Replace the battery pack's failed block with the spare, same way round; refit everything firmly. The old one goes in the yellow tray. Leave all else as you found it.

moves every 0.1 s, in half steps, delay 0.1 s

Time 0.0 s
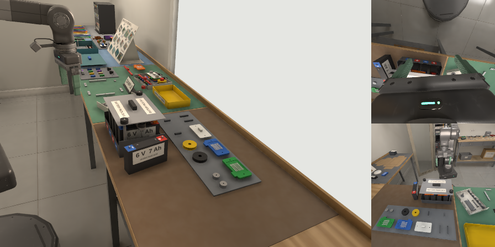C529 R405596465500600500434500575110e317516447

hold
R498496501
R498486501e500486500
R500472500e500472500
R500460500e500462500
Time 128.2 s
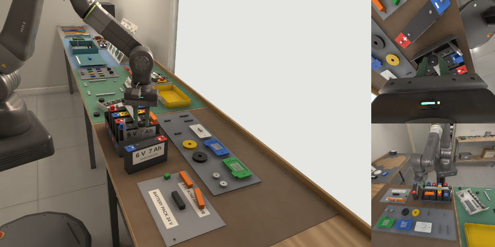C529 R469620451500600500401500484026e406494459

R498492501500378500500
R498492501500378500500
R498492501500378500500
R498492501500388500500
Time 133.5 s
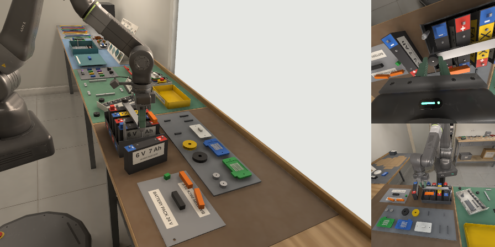C529 R469620451500600500463500593027e405494459

R498494501499378498500
R498494501500378500500
R498494501500378500500
R498494501499378498500
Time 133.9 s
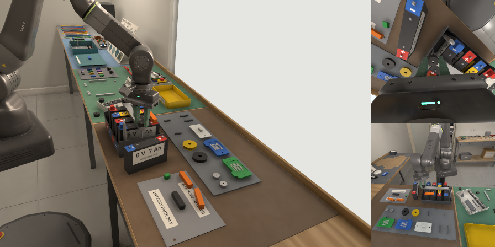C529 R469620451500600500404500529027e405494459

R498494501499378498500
R498494501500378500500
R498494501500378500500
R498494501499378498500
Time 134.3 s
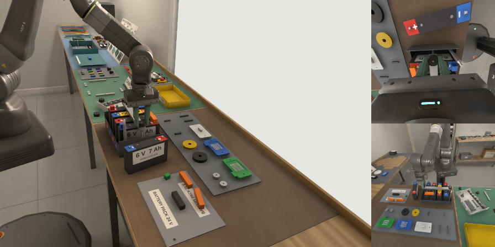C529 R469620451500600500418500443027e405494459

R498494501499378498500
R498494501500406500500
R498494501500454500500
hold
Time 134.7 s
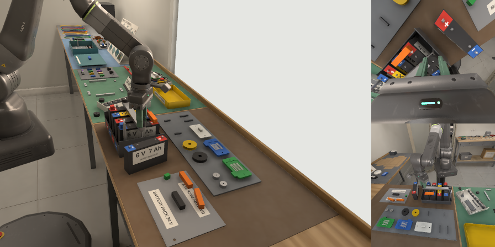C529 R469620451500600500486500401027e405494459

hold
R498494501500500500510
hold
hold
hold
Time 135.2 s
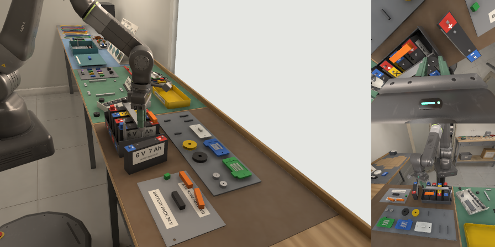C529 R469620451500600500492500400027e405494459

hold
hold
R496500499500508500500
R496500499500550500500
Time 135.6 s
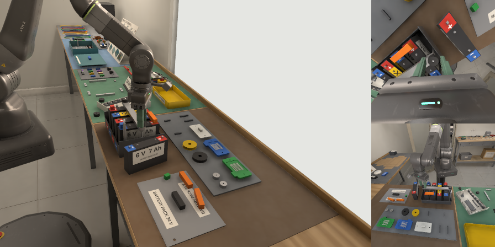C529 R469619451500600500491500400037e405494459

R498498501500594500500
R498498501500616500500
R498500501499622498500
R496500501499622498500
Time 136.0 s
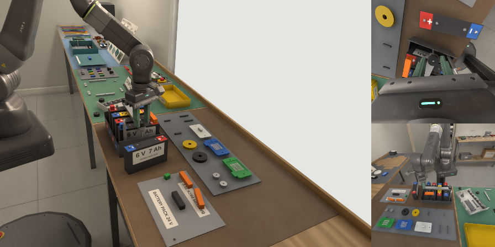C529 R469619451500600500431500428037e405494458

R496498501502622499500
R497498499502622499500
R497498499500622500500
R496500501501622502500
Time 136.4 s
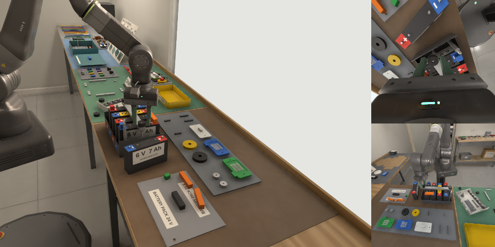C529 R469619451501600500400501510037e405494458

R496500501500620500500
R498500501500620500500
R498498501500622500500
R497498499500622500500
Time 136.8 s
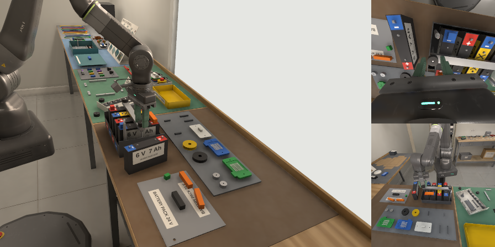C529 R469619452500600500445500584037e405494459

R497498499500622500500
R498498501502622499500
R498500501502622499500
R498500501500622500500
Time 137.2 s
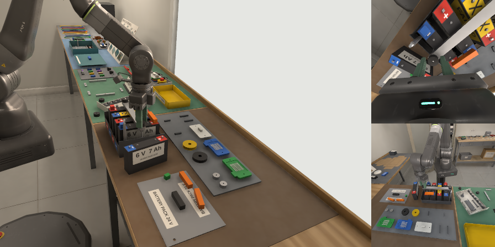C529 R469619451500600500532500595037e405494458

R496500501500620500500
R496498501500620500500
R498498501500622500500
R498498501500622500500
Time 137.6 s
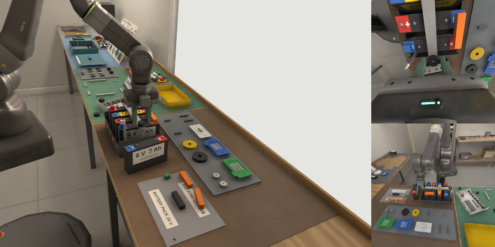C529 R469619451500600500594500535037e405494459

R498500501500614500463
R497498499501572497500
R497498499499526498500
R498498501500504500500
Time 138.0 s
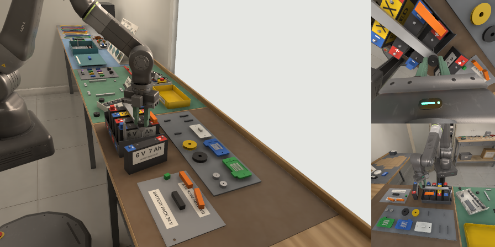C529 R469620451500600500595500470026e405494458

R498498501500492500500
R498496501500450500500
R498494501500404500500
R498494501500382500500
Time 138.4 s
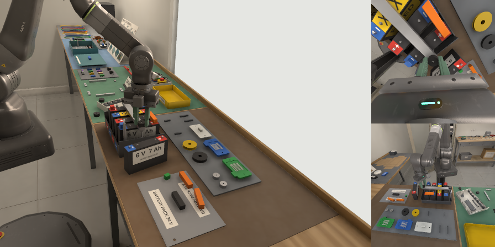C529 R469620451500600500600500494026e405494459

R498492501500378500500
R498492501499378498500
R498492501499378498500
R498492501500378500500
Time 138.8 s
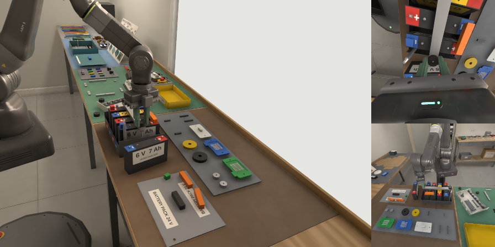C529 R469620451500600500567500574026e405494458

R498492501499380498500
R498492501499380498500
R498492501500378500500
R498492501499378498500
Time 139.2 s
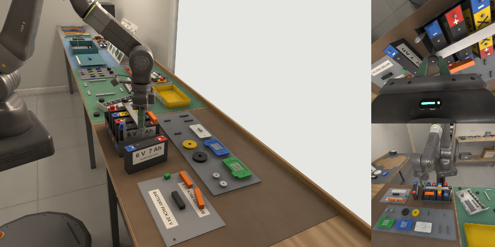C529 R469620451500600500484500599026e405494459

R498492501499378498500
R498492501500378500500
R498492501499378498500
R498492501499378498500
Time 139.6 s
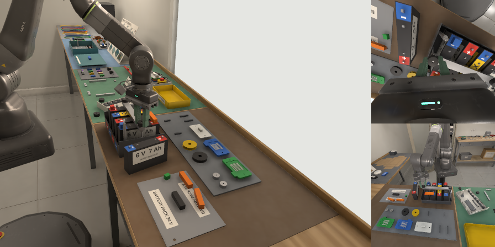C529 R469620451500600500413500549026e405494459

R498492501500378500500
R498492501499378498500
R498492501499378498500
R496494501500378500500
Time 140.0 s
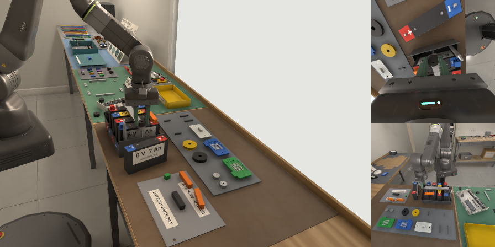C529 R469619451500600500407500462026e405494459

R496500499500380500500
R496500499500380500500
R496500501500386500500
R498498501500428500500
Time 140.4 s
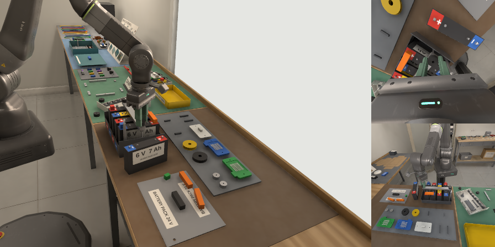C529 R469619451500600500471500404026e405493458

R498498501500474500500
hold
hold
R497484499
R498472494500502500500
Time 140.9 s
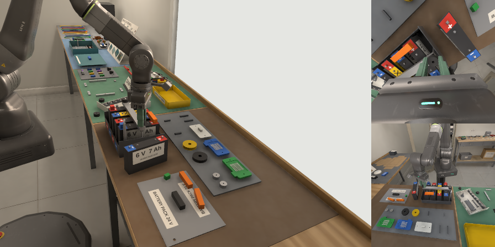C529 R469619452500600500492500400026e405493458

R498468469500520500500
R498474439500542500500
R500482413500564500500
R500490401500580500500
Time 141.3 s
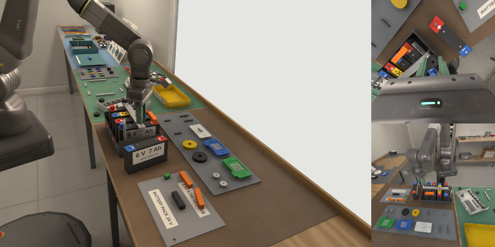C529 R469613445500600501477501403026e402492455

R500496401498588501500
R498498408498588501500
R498500414498586501500
R499504418500588500500
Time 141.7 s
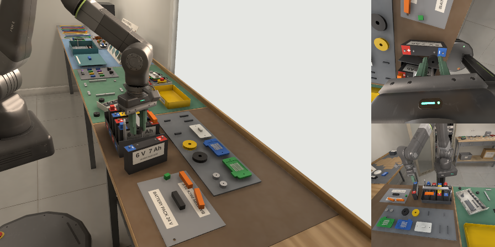C529 R470612424500600501424500435026e403492446

R500512420500588500500
R501520422498588501500
R501532428498588501500
R501544434499588498500
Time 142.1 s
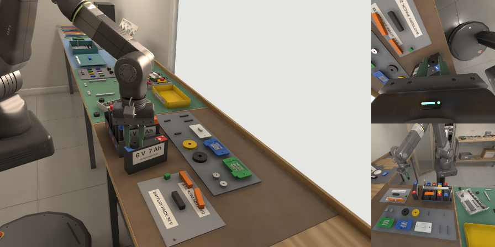C529 R470615407500600501400500494026e407495437

R499560443499588498500
R498572452500586500500
R498586465500586500500
R498592475498582501500
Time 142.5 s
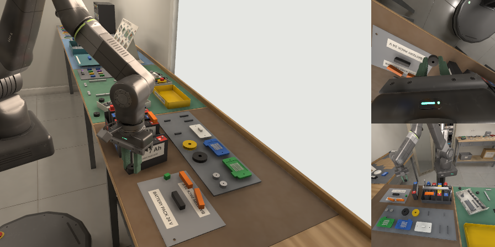C529 R470627394500600501417500556026e415503429

R499582490498564501500
R499562496499544498500
R498540501499524498500
R498524501
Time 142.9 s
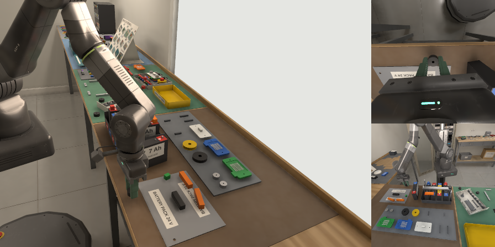C529 R471645390500600500452500588026e425512424

R498510501
R498504501
hold
hold
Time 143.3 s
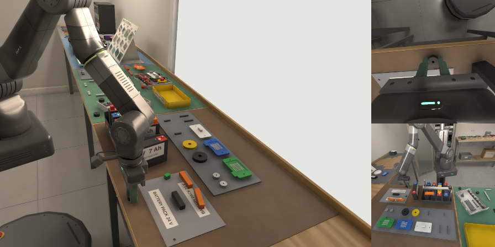C529 R470648390500600500456500590026e426514423

R498500501500500500514
hold
hold
hold
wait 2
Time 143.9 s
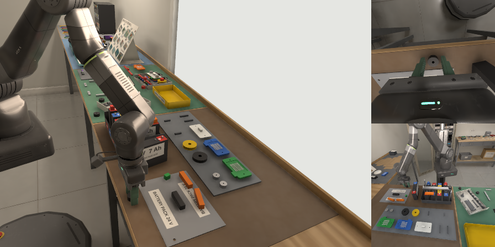C529 R470648390500600500456500590040e426515423

R498482501500504500500
R498452501500510500500
R497420503500522500500
R496396508500538500500
R495386521500550500500
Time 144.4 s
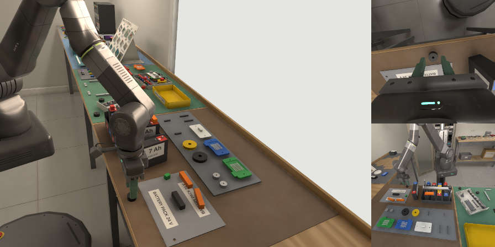C529 R470639391500600500464500593040e422509425

R490388537500558500500
R484400558500564500500
R480418579502568499500
R476440597502570499500
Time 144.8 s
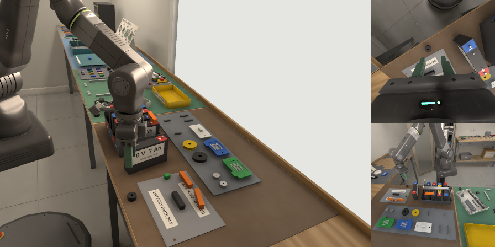C529 R469616398500600500505500600040e408496433

R474460608501574502500
R472478615501578502500
R471492618502578499500
R471498618502580499500
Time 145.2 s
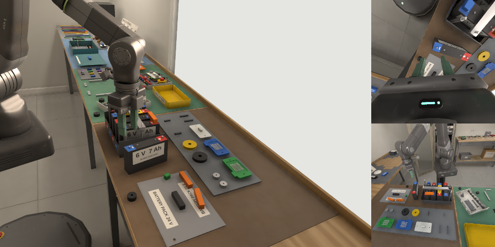C529 R463607420500600499556500583040e396489445

R471500618502580499500
R471500618502580499500
R471498618502578499500
R471498618503576501500
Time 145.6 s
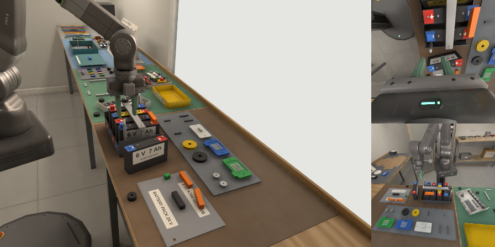C529 R457606445500600500592500539040e389486455

R471500618503576501500
R471500618502572499500
R471502618502568499500
R473504617502564499500
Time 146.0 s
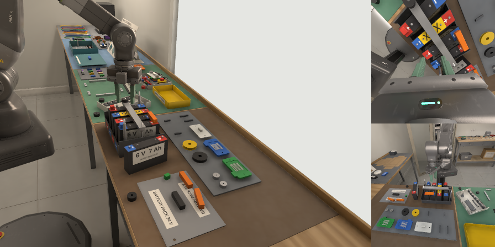C529 R451606470500600500599500484040e384484463

R473506617502558499500
R475512606503550501500
R481520585503538501500
R487520555500524500500
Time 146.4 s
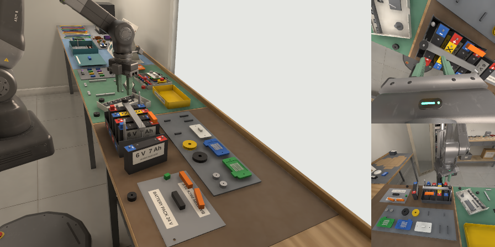C529 R445608494500600500583500445040e382485472

R494510525
R498500505502502499500
hold
hold
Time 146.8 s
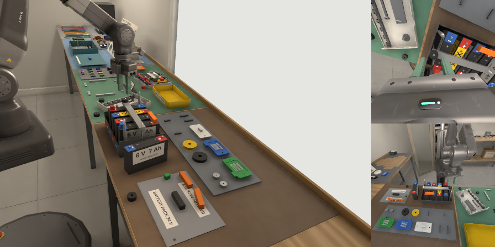C529 R444610502500600500577499436040e383487476

hold
R499500498
R501500497
hold
hold
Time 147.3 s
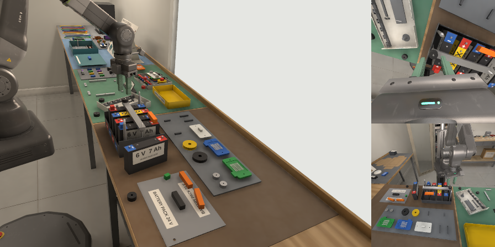C529 R444611502500600500577500436040e383487476

hold
R497526499
R499550498
R500550500
R499532498500500500460
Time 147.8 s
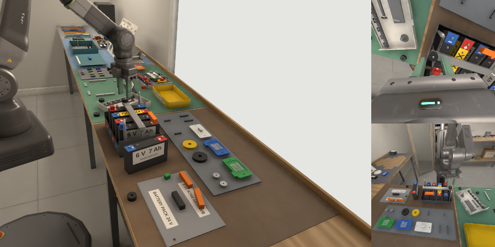C529 R444616502500600500577500436040e387489478

R497516499
hold
hold
hold
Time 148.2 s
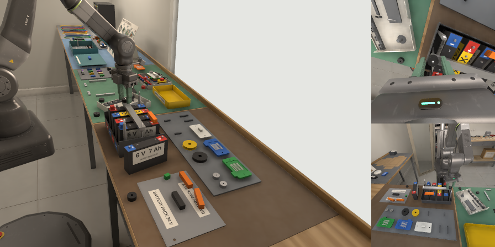C529 R444621502500600500577500436040e390490480

hold
hold
hold
R499498498500492500500
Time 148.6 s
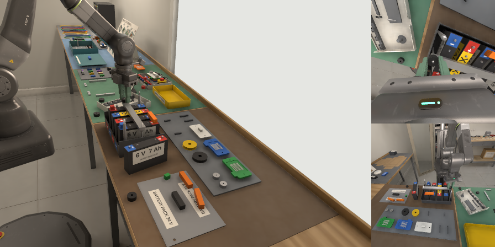C529 R444621502500600500577500436027e389490480

R499496498500450500500
R499496498500406500500
R499494498500384500500
R499494498500380500500
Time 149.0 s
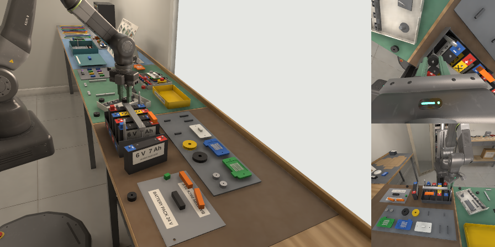C529 R444621502500600500597500477027e389490480

R499492498500378500500
R499492498500378500500
R499492498500378500500
R499492498499378498500
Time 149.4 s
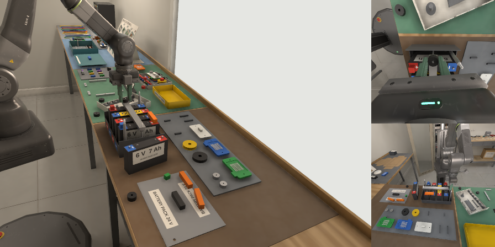C529 R444621502500600500579500562027e389490480

R499492498499378498500
R499492498500378500500
R499492498500378500500
R499492498499378498500
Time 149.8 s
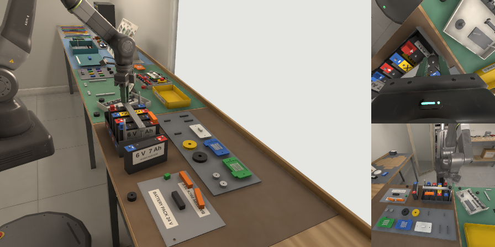C529 R444621502500600500500500600027e389490480

R499492498499378498500
R499492498500378500500
R499492498500378500500
R499492498499378498500
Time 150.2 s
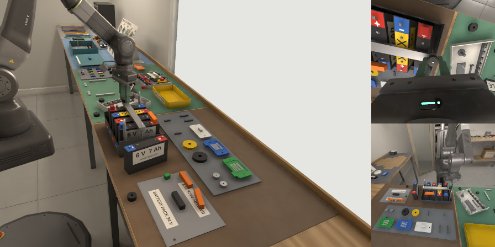C529 R444620502500600500422500563027e389490480

R499492498499378498500
R499492498500378500500
R499492498499378498500
R499492498499378498500
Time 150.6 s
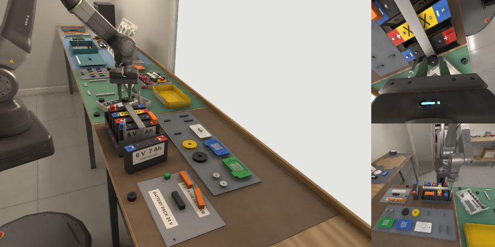C529 R444620502500600500402500478027e389490480

R499492498500378500500
R499492498500378500500
R499492498500378500500
R499492498500378500500
